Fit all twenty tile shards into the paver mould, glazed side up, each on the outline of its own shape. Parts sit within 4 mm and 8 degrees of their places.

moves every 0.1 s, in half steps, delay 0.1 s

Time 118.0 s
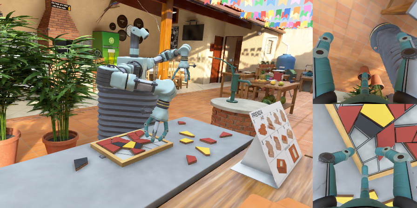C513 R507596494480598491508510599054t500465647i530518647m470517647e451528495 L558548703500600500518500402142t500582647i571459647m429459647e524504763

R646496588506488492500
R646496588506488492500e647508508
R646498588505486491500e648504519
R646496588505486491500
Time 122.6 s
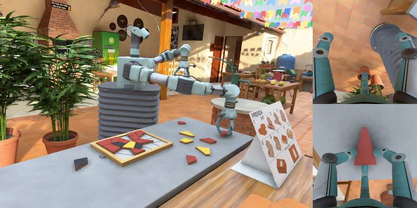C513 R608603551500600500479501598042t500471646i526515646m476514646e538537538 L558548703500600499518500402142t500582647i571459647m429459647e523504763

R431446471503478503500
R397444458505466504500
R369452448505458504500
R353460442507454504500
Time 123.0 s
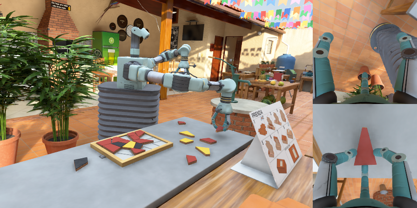C513 R594595546499600501464499593042t500471646i526515646m476514646e527532523 L558548703500600499518499402142t500582647i571459647m429459647e523504763

R346476441507452504500
R343486442509450505500
R342494446507448504500
R341496448509450505500
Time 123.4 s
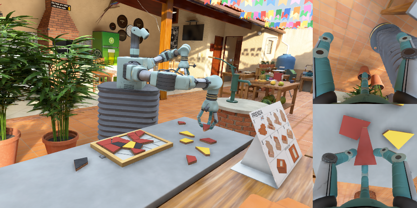C513 R569592536497600504440495580042t500471646i526515646m476514646e506530506 L557548703500600499518500402142t500582647i571459647m429459647e523504763

R342496449507450504500
R341496450507450504500
R341498453509450502500
R340498455509450502500
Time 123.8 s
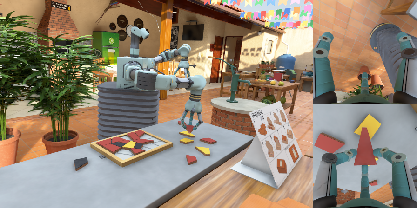C513 R544592528494600507420491560042t500471646i526515646m476514646e482529497 L557548703500600500518500402142t500582647i571459647m429459647e524504763

R341498456509450502500
R340498458509450502500
R340498460512450502500
R339496462512450502500e342498511
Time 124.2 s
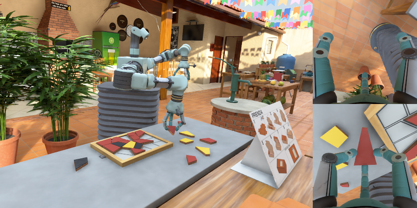C513 R518592521491599510407488535042t500471646i526515646m476514646e456528494 L557548703500600500518500402142t500582647i571459647m429459647e524504763

R339496465510450501500e340496523
R339498465511450499500e341494537
R339498468511452499500e344486549
R341500469511452499500e352478559
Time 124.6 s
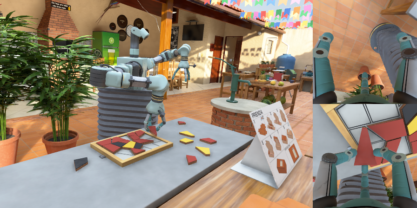C513 R492592515488598514401487507042t500471646i526515646m476514646e429527500 L557548703500600500518500402142t500582647i571459647m429459647e524504763

R348502472511454499500
R363504477510458498500
R395506482508466499500
R425506487506476499500
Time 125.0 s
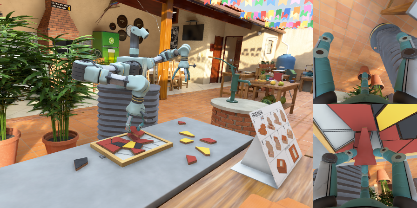C513 R469593511486598516402489483042t500471646i526515646m476514646e409522510 L557548703500600500518500402142t500582647i571459647m429459647e524503763

R458504494
hold
hold
hold
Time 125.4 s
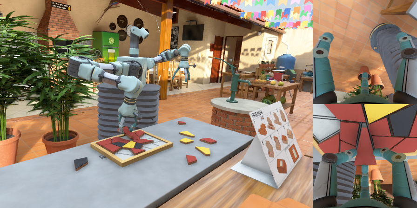C513 R464594510485597517403489477042t500471646i526515646m476514646e405520513 L557548703500600500518500402142t500582647i571459647m429459647e524503763

hold
Ri493496498m506496498
hold
R500496503
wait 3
R499506502498498499500
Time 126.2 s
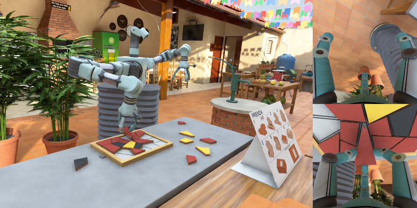C513 R464594511485597517403489477042t500471646i526515646m476514646e406520513 L557548703500600500518500402142t500582647i571459647m429459647e524503763

R500516503t500504499i494497498m505496498e503514497
R500524503e500518497
R499526502i495497498m504497499
R497522500t500504499
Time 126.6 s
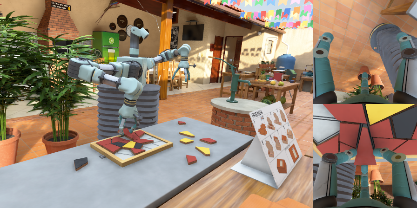C513 R464598511485598516403489476042t500471647i526515646m475514647e406522513 L557548703500600500518500402142t500582647i571459647m429459647e524504763

R497516500t500503499i497498499m503498499
R499508502t500501500i499499500m501499500
Rt500499500i501500500m499500500
Rt500498500i502501500m498501500
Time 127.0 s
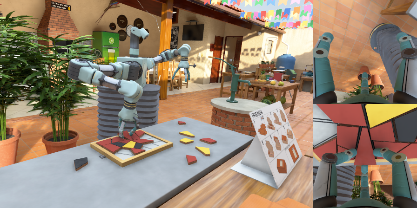C513 R464600511485598516403489476044t500471647i526515647m475514647e406523512 L557548703500600500518500402142t500582647i571459647m429459647e524504763

Rt500496500i503502500m497502500
Rt500496500i503502500
Rt500496500
Rt500497500
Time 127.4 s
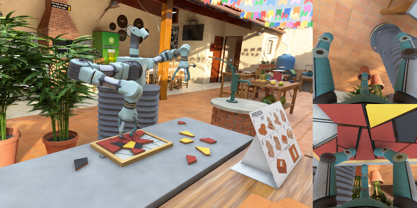C513 R464600511485598516403489476050t500467646i529517646m472516647e406523512 L557548703500600500518500402142t500582647i571459647m429459647e524504763

R497496500t500497500i503501500
R497486500
R500476500500498500500
R513472503500492497500t500501500i499500500m499501499
R532476506501480496500t500500501i500500501m498502499
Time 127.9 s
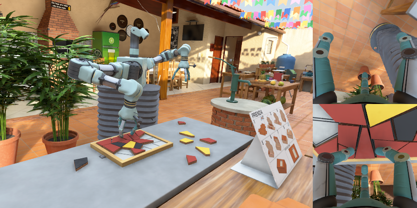C513 R465597511485598516404489475053t500465646i531518646m472516647e406522512 L557548703500600500518500402142t500582647i571459647m429459647e524504763

R567484514502458491500e551506464
R601490519504438485500t500499500m498501500e585512448
R629494527504420483500e612518437
R644496534505410481500i500500499e629516436
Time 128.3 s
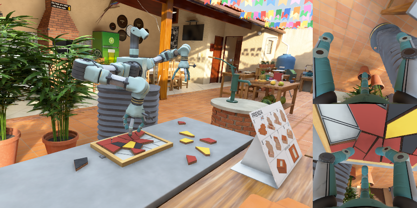C513 R478596513487598514414496448055t500465647i531518647m470517646e417523505 L557548703500600500518500402142t500582647i571459647m429459647e524504763

R648496541503406481500e645518442
R649498546503404481500e650518451
R647498555501404483500e657522462
R645498561501402483500
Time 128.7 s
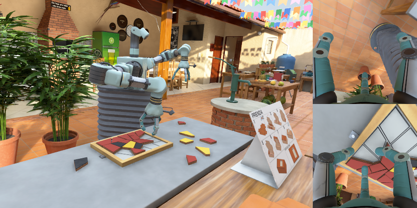C513 R503596519491599509453504412055t500464646i531518646m469517646e441526496 L558548703500600500518500402142t500582647i571459647m429459647e524504763

R641498568500402484500
R639498574500402484500
R635500582499404486500
R630502585496404486500
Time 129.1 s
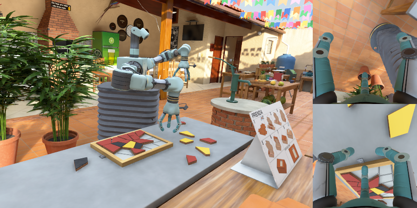C513 R526596530495600505507506400055t500464646i531518646m469517646e467530495 L558548703500600500518500402142t500582647i571459647m429459647e524504763

R618506586495410488500e655514530
R604510582495418491500e635512535
R578514565495436493500e604510532
R552516546497456495500e572512526
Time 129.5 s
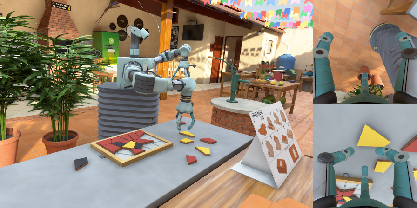C513 R545598543499600501552502415055t500464646i531518646m469517646e490533499 L558548703500600500518500402142t500582647i571459647m429459647e524504763

R527514527498476496500e541506516
Re519506508
R502500504
hold
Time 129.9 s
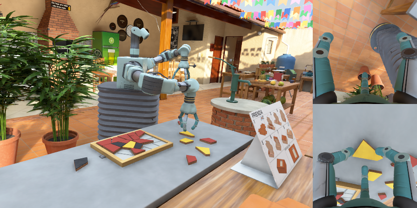C513 R548600546500600500561500420055t500464646i531518646m469517646e495534501 L557548703500600500518500402142t500582647i571459647m429459647e524503763

hold
R500498500500500500500
hold
hold
R497518500
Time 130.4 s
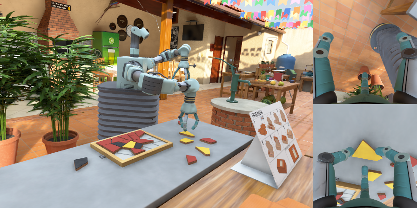C513 R549600546500600500561500421055t500464646i531518646m469517646e495534501 L557548703500600500518500402142t500582647i571459647m429459647e524503763

R497536500
R497544500
R497534500500500500500t500504500i497498500m503498500
R497520500t500505500i496498500m504498500
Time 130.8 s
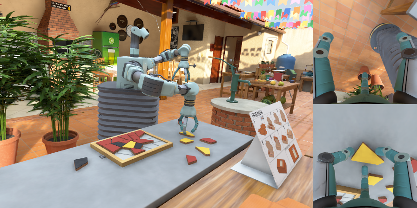C513 R549606546500600500561500421054t500465646i531518646m470517646e495536501 L557548703500600500518500402142t500582647i571459647m429459647e524503763

hold
Rt500505500i496498500m504498500
Rt500505500i496498500m504498500
Rt500505500m504498500
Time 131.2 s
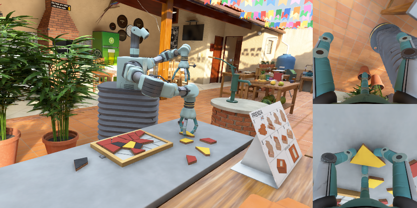C513 R549607546500600500561500421044t500471647i526515646m474515647e495537502 L557548703500600500518500402142t500582647i571459647m429459647e524503763

Rt500501499i499499499m502499499
Rt500504498i494496498m506496498
R497496500t500505498i493496497m507495497
R497482500i493496498
R496468499
R487454494502508501500
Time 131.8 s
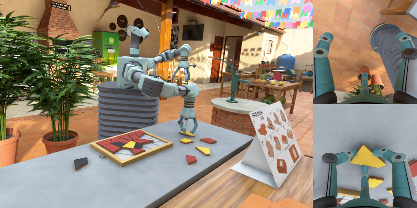C513 R548605546500600500561500421042t500471646i526515646m475514646e495536501 L558548703500600500518500402142t500582647i571459647m429459647e524503763

R472448487502520501500
R442444473503540505500
R412446458506558508500
R387460445507576511500
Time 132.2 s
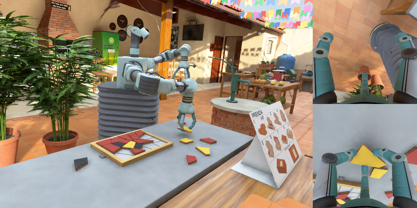C513 R541597543498600502546503411042t500471646i526515646m474514646e487533498 L558548703500600500518500402142t500582647i571459647m429459647e524503763

R374478439507584514500
R368492437504588517500
R368496437506590518500
R368498437505590519500
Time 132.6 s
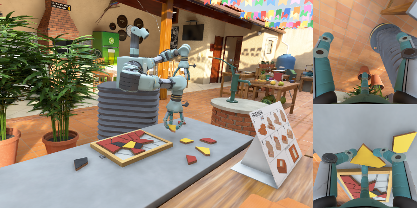C513 R520595533492599508499508400042t500471646i526515646m474514646e463529494 L557548703500600500518500402142t500582647i571459647m429459647e524503763

R369500438502588520500e357480506
R377502441500584521500
R387504448499576520500
R412506458500558516500
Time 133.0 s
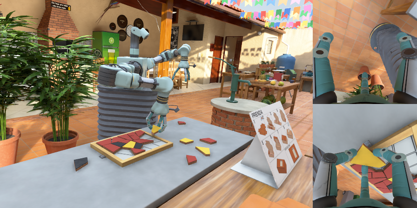C513 R500595523487598515452507413042t500471646i526515646m474514646e441526497 L557548703500600500518500402142t500582647i571459647m429459647e524504763

R438508471498540512500
R466504485499522507500
R484502494
hold
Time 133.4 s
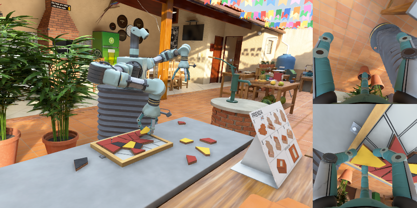C513 R492597519485597517437504423042t500471646i526515646m474514646e433524499 L557548703500600500518500402142t500582647i571459647m429459647e524504763

hold
hold
R500504503
R502512501502498501500i495497499m506497499
R502520501t500504499i495498499m505498499
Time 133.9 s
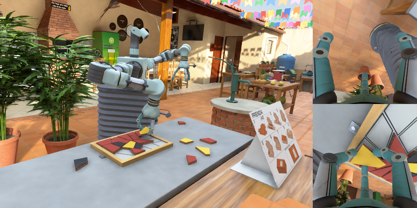C513 R492598519485597517436503423043t500471646i526515646m474515646e433524498 L557548703500600500518500402142t500582647i571459647m429459647e524504763

R502524501
R499522502t500503499i495498498
R497516503i497498499m503498499
Rt500501500i499499500m501499500
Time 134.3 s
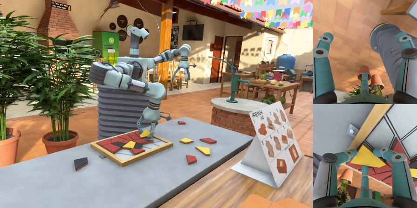C513 R492602519484597518437504422043t500471646i526515646m474515647e435525498 L558548703500600500518500402142t500582647i571459647m429459647e524504763

Rt500499500i501500500m499500500
R499498502t500498500i502501500m498501500
Rt500497500i503502500m497502500
Rt500497500
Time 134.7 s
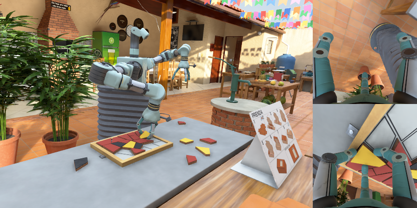C513 R492602519484597518437504422047t500469646i528516647m473516647e435525498 L557548703500600500518500402142t500582647i571459647m429459647e524504763

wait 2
R499496502i502501500
R499484502
R500472503i502502500
R511462509500490497500i500501500
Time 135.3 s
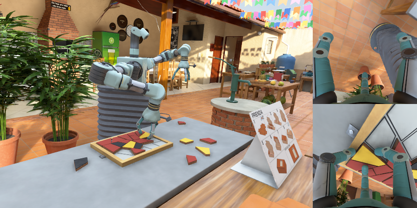C513 R492601519484597518437504422051t500467647i530517647m471517647e435524498 L557548703500600500518500402142t500582647i571459647m429459647e524504763

R529460519502476494500t500501500i498499500m501499500
R562470538505450488500t500503499i496497499m505497498
R592482559507426482500t500501500i498498500m501499500
R614492579508406478500t500503499i497498499m504497499
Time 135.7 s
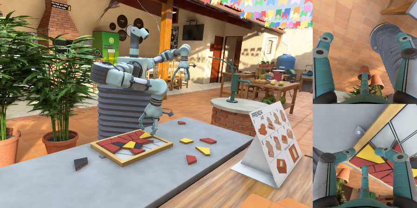C513 R498596523485598516451507413047t500469646i528516646m473516646e443525496 L557548703500600500518500402142t500582647i571459647m429459647e524504763

R622496594506394477500t500499501i500500501m499500501
R620496608506388477500
R616496617504386477500e674530510
R608496627502386478500e680522525
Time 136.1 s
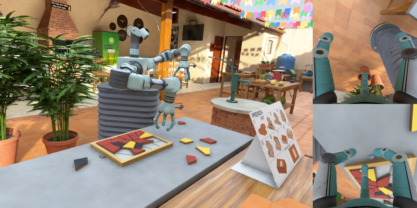C513 R518596537489599512508513401047t500468647i528516647m473515647e468531495 L558548703500600500518500402142t500582647i571459647m429459647e524504763

R600496630501386480500e678514539
R590496638500386482500
R580496645500386484500
R566500652500386484500
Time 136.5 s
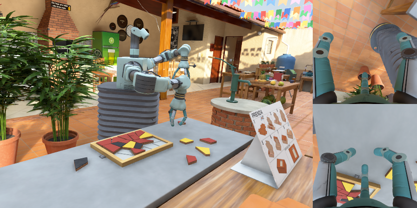C513 R535596558493600507567510427047t500468647i528516647m473515647e498533502 L558548703500600500518500402142t500582647i571459647m429459647e524504763

R556504654499386486500
R542508650497392487500
R529510637496402489500
R518514606496426492500
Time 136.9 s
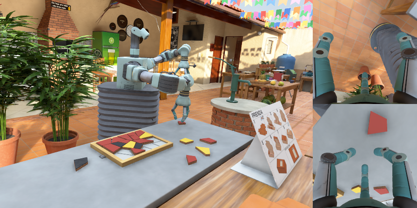C513 R545597583497600503598503481047t500468647i528516647m473515647e522532518 L558548703500600500518500402142t500582647i571459647m429459647e524504763

R508518575497448495500
R504514539500472497500
R499508517
R499502504500496500500
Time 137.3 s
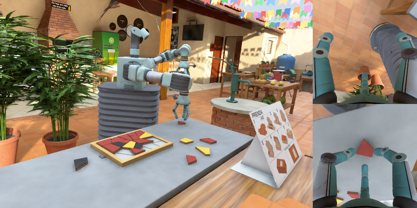C513 R547599595500600500600500510047t500468647i528516647m473515647e530533527 L558548703500600499518499402142t500582647i571459647m429459647e523504763

hold
hold
hold
hold
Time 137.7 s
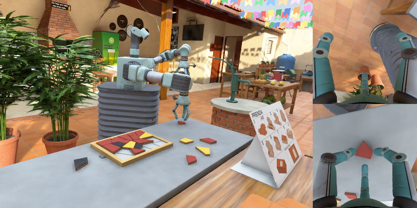C513 R547600595500600500599500511047t500468647i528516647m473515647e531533527 L558548703500600499518499402142t500582647i571459647m429459647e523504763

hold
R498498496
hold
hold
hold
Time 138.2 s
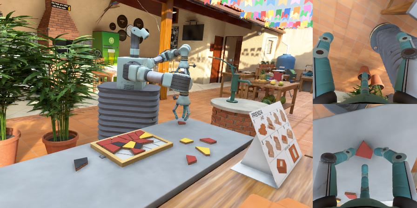C513 R547600595500600500599500511047t500468647i528516647m473515647e531533527 L557548703500600499518500402142t500582647i571459647m429459647e523504763

R496518499
R496536499
R496544499
R497536497501500498500t500505500i495497500m504498500
